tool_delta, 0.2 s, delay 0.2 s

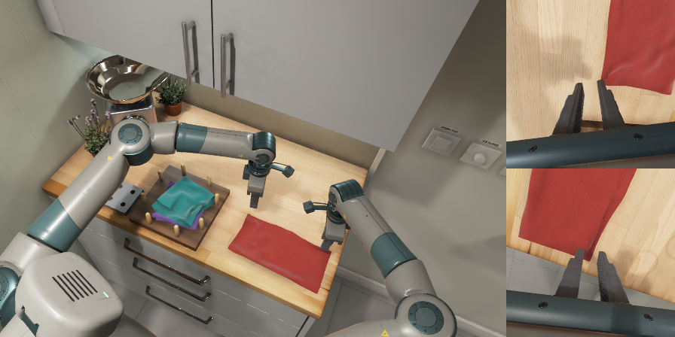R 284 1029 517, 2 100 1, 19 -1 98, 23. L 69 1032 658, -2 100 -1, -17 -2 -99, 23. Base. Camera 1092, 5 79 61, 100 -6 0

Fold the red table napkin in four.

R518472498499499461500 L497511503498500461504 B500500500
